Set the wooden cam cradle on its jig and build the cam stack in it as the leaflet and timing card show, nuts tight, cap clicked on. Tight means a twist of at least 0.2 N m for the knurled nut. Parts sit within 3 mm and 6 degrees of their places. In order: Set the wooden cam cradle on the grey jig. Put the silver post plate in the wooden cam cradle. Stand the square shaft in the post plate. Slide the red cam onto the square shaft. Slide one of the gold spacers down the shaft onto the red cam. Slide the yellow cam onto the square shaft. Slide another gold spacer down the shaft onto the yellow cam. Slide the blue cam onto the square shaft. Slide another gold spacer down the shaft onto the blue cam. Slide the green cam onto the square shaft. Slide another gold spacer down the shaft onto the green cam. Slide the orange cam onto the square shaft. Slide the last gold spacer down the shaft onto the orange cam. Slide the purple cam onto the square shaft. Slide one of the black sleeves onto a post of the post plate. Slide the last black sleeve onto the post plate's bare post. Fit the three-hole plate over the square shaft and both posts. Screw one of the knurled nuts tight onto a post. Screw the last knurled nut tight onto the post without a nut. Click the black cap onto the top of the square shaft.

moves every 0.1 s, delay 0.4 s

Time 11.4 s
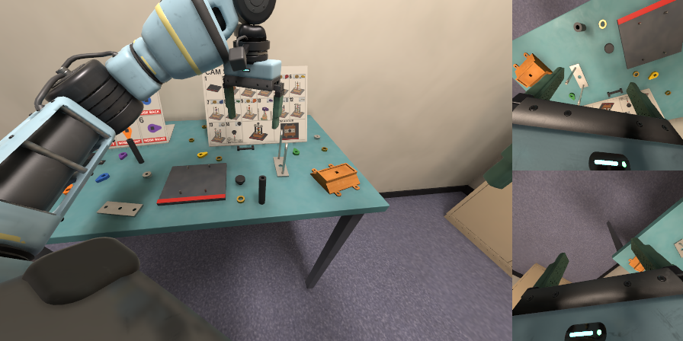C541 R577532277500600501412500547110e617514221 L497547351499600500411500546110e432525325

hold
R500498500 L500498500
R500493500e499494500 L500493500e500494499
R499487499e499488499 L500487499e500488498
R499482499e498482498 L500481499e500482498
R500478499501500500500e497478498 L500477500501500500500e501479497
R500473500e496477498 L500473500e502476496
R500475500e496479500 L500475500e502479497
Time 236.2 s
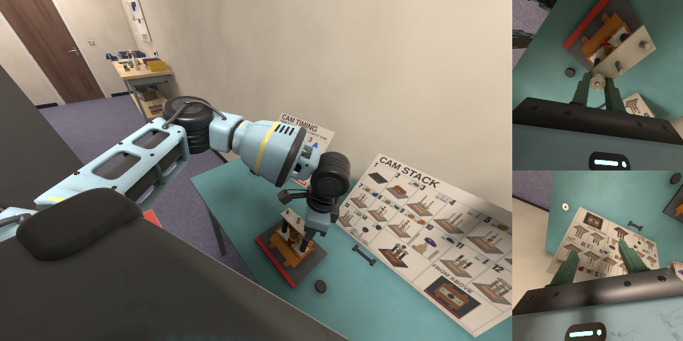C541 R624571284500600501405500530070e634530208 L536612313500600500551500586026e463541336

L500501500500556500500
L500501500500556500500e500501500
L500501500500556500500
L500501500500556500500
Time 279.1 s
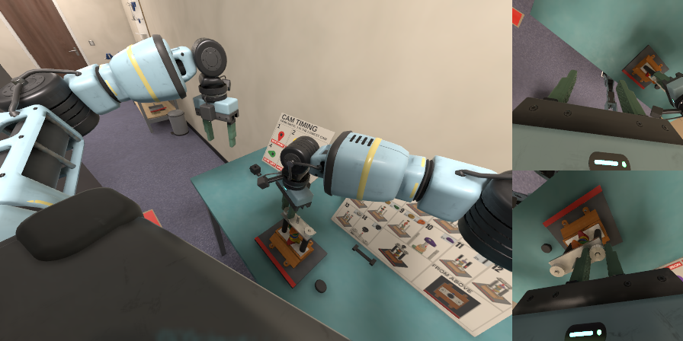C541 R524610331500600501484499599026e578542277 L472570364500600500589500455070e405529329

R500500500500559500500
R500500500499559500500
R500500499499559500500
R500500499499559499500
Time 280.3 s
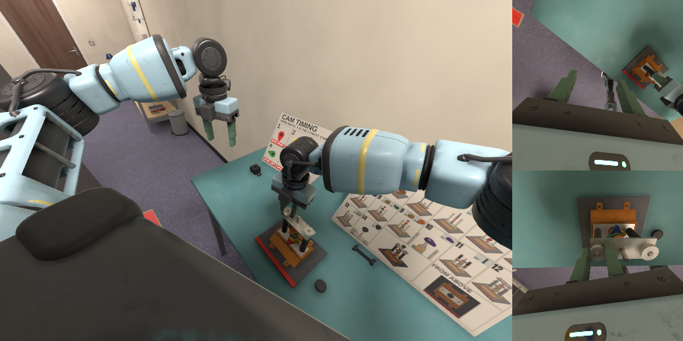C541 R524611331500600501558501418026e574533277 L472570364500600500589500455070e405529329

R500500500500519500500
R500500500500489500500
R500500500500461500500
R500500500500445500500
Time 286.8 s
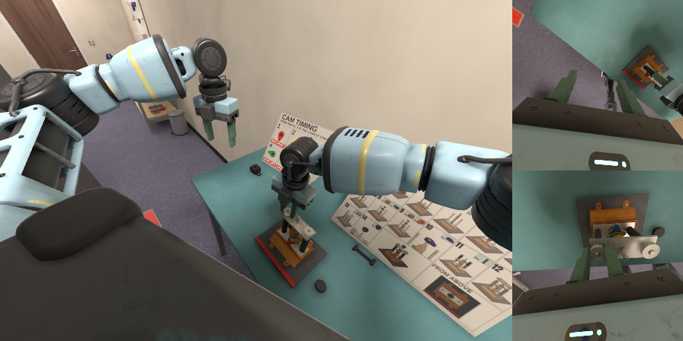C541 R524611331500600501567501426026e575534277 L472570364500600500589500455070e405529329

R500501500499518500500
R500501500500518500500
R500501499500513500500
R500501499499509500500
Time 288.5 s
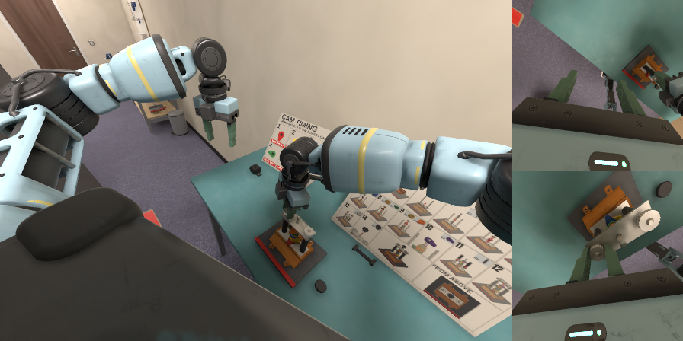C541 R524611331500600501518501402026e574532277 L472570364500600500589500455070e405529329

R500499499499502500504
R500494499500501500500
R500488499500499500493
R503482495500495500500
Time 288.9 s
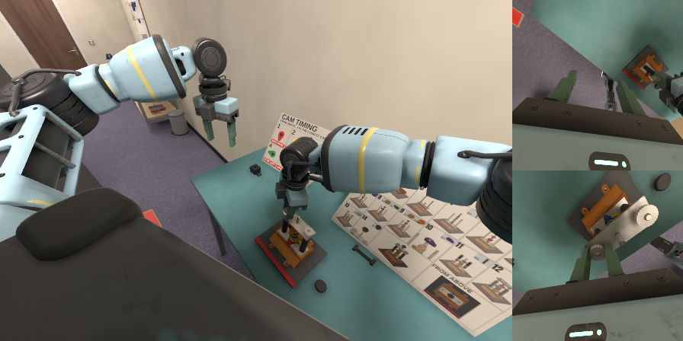C541 R524611331500600501512501401026e574532277 L472570364500600500589500455070e405529329

R507477489500490500505
R513478478500483500500
R520483466500478500506
R525492457499475500500
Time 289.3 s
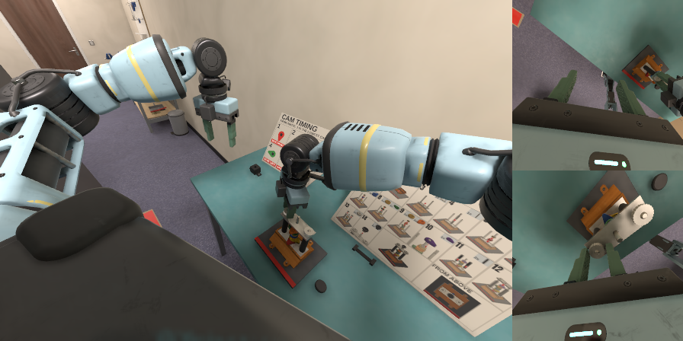C541 R524607330500600501512501401032e575529276 L472570364500600500589500455070e405529329

R527502453499473500507
R527515454500471501500
R525526457500471501506
R521537463499471500500
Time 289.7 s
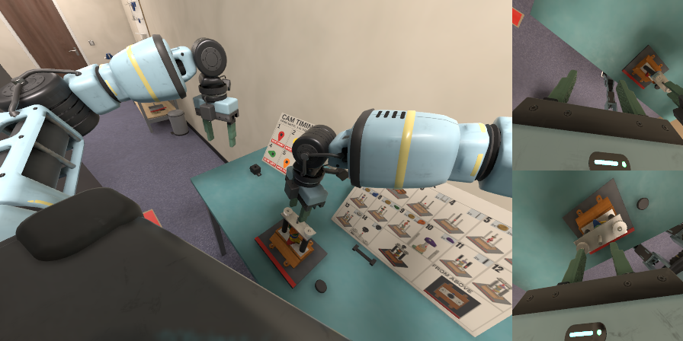C541 R531599319500600501539501408043e588522268 L472570364500600500589500455070e405529329

R517545470499471500506
R511551478500472500500e510525500
R507552486500473500504e503526505
R504546492500477500500e499526506
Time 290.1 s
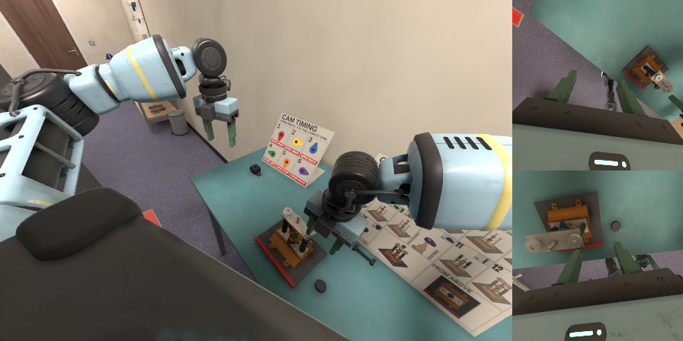C541 R542607300500600501574501433056e604525260 L472570364500600500589500455070e405529329

R502537496500482500500e498522505
R501525498500487500500
R500516498500492500500
R500507500
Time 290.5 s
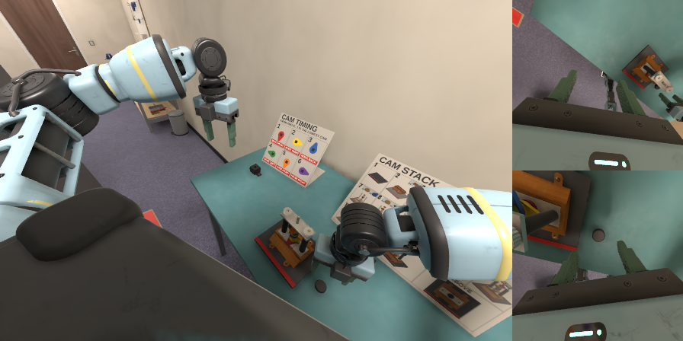C541 R546629291500600500595500470066e606537261 L472570364500600500589500455070e405529329

R500502500500499500505
hold
R500499500500501500497
hold
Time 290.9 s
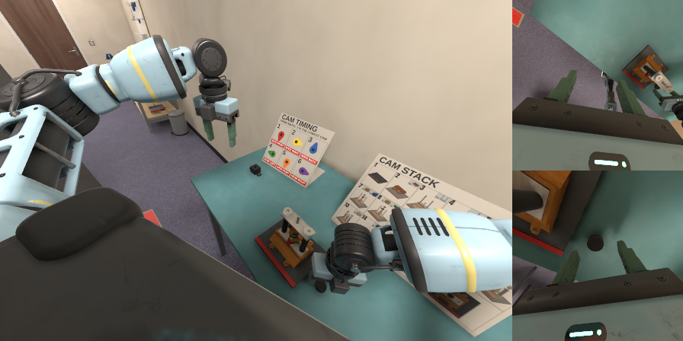C541 R547639290500600500599500486066e605542262 L472570364500600500589500455070e405529329

hold
hold
R500505501500500500488
R499509502500500500477
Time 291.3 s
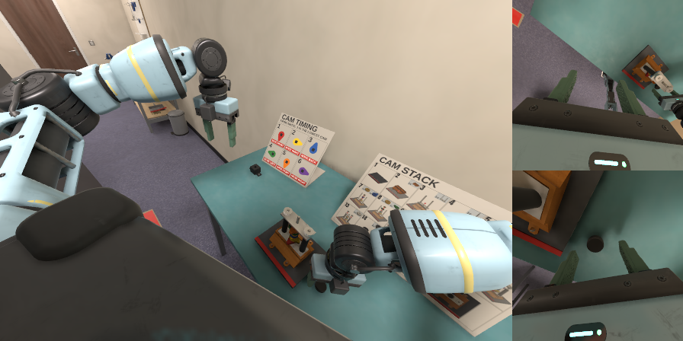C541 R547639290500600500599500486068e605542262 L472570364500600500589500455070e405529329

R498513502
R498515502
R499513502
R499508500
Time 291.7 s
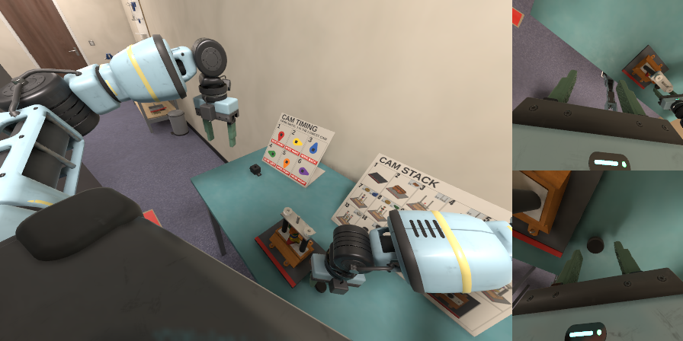C541 R547641291500600500599500486045e605544263 L472570364500600500589500455070e405529329

R500503500
hold
R501500500500500500482
hold
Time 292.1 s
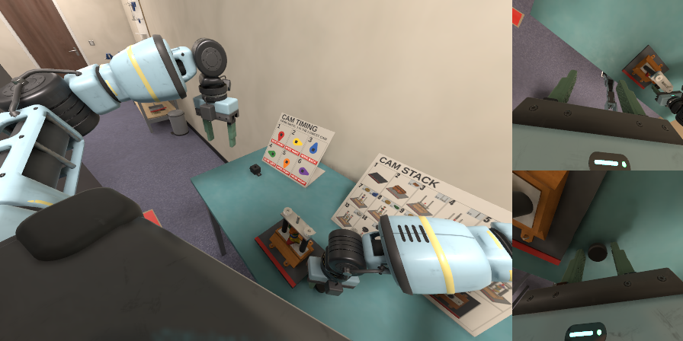C541 R546646291500600500599500486045e603548264 L472570364500600500589500455070e405529329

hold
hold
hold
R500500500500500500496
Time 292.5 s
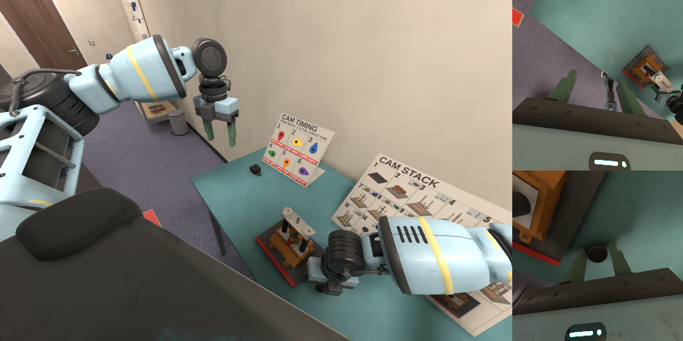C541 R546646291500600500599500486031e603548264 L472570364500600500589500455070e405529329

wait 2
R500495500
R499489501
R499481502
R498474503e502480498
R498466506e501475497
R497461508e500475496
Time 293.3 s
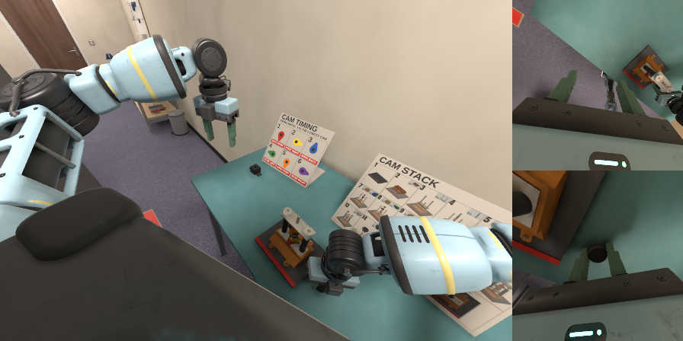C541 R546644292500600500599500486031e604546264 L472570364500600500589500455070e405529329

R494455511e499473496
R493451515e497473497
R491449520e493475499
R489451524e489478501
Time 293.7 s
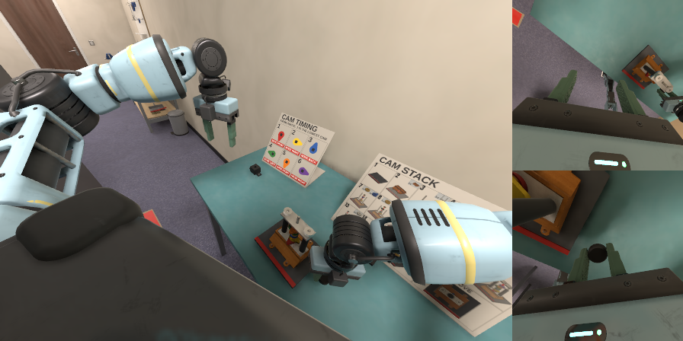C541 R545630294500600500599500486031e604536262 L472570364500600500589500455070e405529329

R486459530e483484507
R484468535
R484482534
R486493530
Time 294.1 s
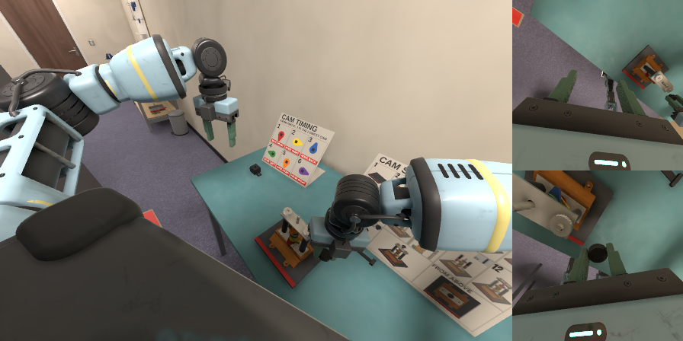C541 R541608302500600500599500486031e601525262 L472569364500600500589500455070e405529329

R490500522
R495502513
R498502506
hold
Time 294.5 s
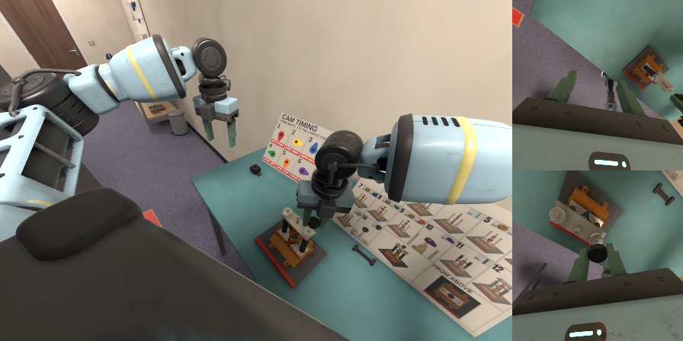C541 R534598316500600499599500486031e591524268 L472570364500600500589500455070e405529329

R500500500
hold
R499500500500500500490
R496501503
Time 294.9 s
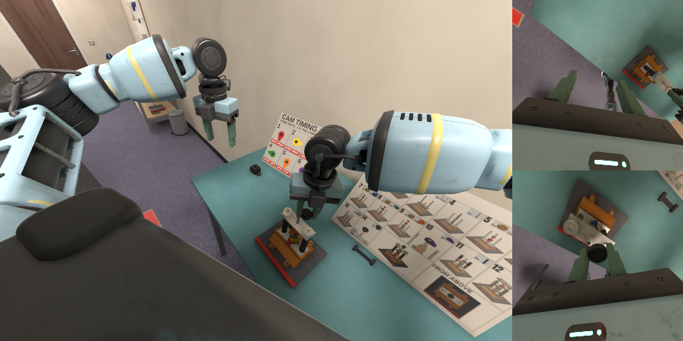C541 R533599320500600500599500486031e589525270 L472569364500600500589500455070e405529329

R493502505
R492503506
R493504505
R496504503
R500504501
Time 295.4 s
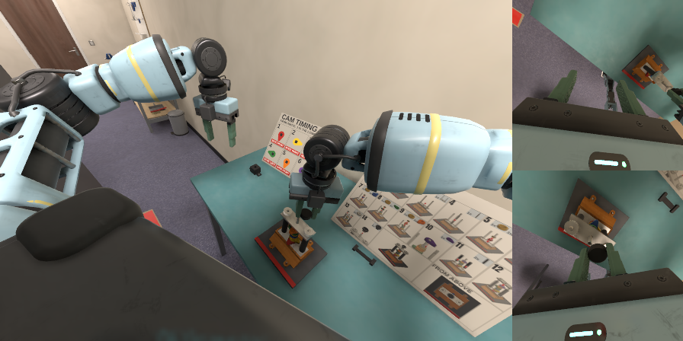C541 R532599321500600500599500486030e587526271 L472569364500600500589500455070e405529329

hold
R500501500
hold
hold
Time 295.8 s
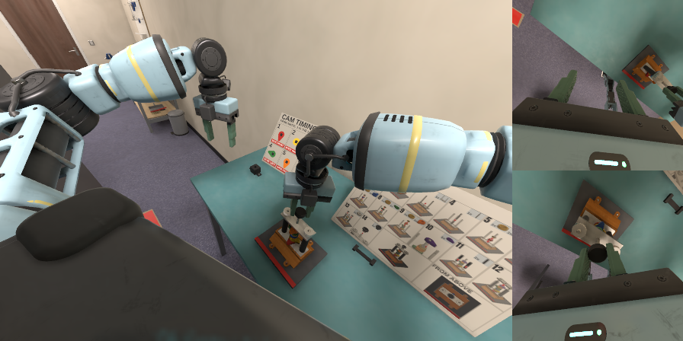C541 R529601322500600500599500486030e585527272 L472570364500600500589500455070e405529329

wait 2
R500501500
R500503500
R500505500
R500506500500500499500
R500506500
